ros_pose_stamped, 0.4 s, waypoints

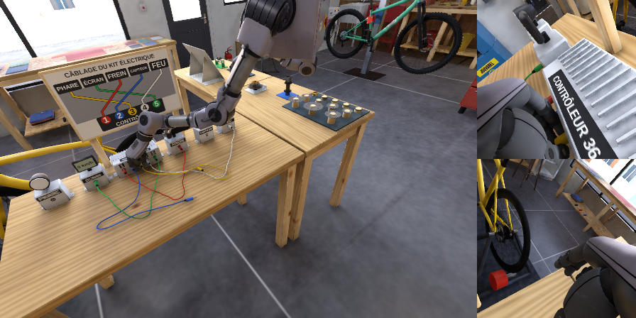R 400 -330 214, 0 2 -100, 100 0 0, 96, tips 15 -12 123, 26 106 124, 5 106 125, -16 106 122, -40 102 103. L 569 431 45, 1 -2 -100, -48 -88 1, 8, tips 15 -36 124, 22 -60 125, 5 -58 126, -12 -43 56, -28 -40 51. Base. Camera -201 920 672, 36 -68 -63, -91 -42 -7
right_pose: {position: {x: 0.4005, y: -0.3304, z: 0.2142}, orientation: {x: -0.708, y: -0.706, z: -0.007, w: 0.009}}
right_gripper: {position: 0.0960}
right_thumb: {thumb_x: 0.0151, thumb_y: -0.0122, thumb_z: 0.1230}
right_index: {index_x: 0.0259, index_y: 0.1055, index_z: 0.1244}
right_middle: {middle_x: 0.0050, middle_y: 0.1064, middle_z: 0.1253}
right_ring: {ring_x: -0.0161, ring_y: 0.1063, ring_z: 0.1217}
right_little: {little_x: -0.0397, little_y: 0.1021, little_z: 0.1032}
left_pose: {position: {x: 0.5689, y: 0.4308, z: 0.0451}, orientation: {x: 0.969, y: -0.247, z: 0.008, w: 0.007}}
left_gripper: {position: 0.0076}
left_thumb: {thumb_x: 0.0145, thumb_y: -0.0364, thumb_z: 0.1238}
left_index: {index_x: 0.0216, index_y: -0.0600, index_z: 0.1248}
left_middle: {middle_x: 0.0050, middle_y: -0.0579, middle_z: 0.1259}
left_ring: {ring_x: -0.0118, ring_y: -0.0428, ring_z: 0.0556}
left_little: {little_x: -0.0277, little_y: -0.0401, little_z: 0.0508}
base: {forward: 0.0000, left: 0.0000, turn_left: 0.000}

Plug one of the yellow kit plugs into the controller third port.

right_pose: {position: {x: 0.4000, y: -0.3303, z: 0.2141}, orientation: {x: -0.708, y: -0.706, z: -0.007, w: 0.010}}
right_thumb: {thumb_x: 0.0150, thumb_y: -0.0120, thumb_z: 0.1231}
right_index: {index_x: 0.0259, index_y: 0.1054, index_z: 0.1244}
right_middle: {middle_x: 0.0050, middle_y: 0.1063, middle_z: 0.1253}
right_ring: {ring_x: -0.0161, ring_y: 0.1062, ring_z: 0.1218}
right_little: {little_x: -0.0397, little_y: 0.1020, little_z: 0.1032}
left_pose: {position: {x: 0.5675, y: 0.4313, z: 0.0444}, orientation: {x: 0.969, y: -0.247, z: 0.007, w: 0.008}}
left_gripper: {position: 0.0121}
left_thumb: {thumb_x: 0.0144, thumb_y: -0.0334, thumb_z: 0.1237}
left_index: {index_x: 0.0217, index_y: -0.0640, index_z: 0.1249}
left_middle: {middle_x: 0.0050, middle_y: -0.0616, middle_z: 0.1259}
left_ring: {ring_x: -0.0116, ring_y: -0.0421, ring_z: 0.0560}
left_little: {little_x: -0.0273, little_y: -0.0393, little_z: 0.0512}
base: {forward: 0.0001, left: -0.0001, turn_left: 0.000}
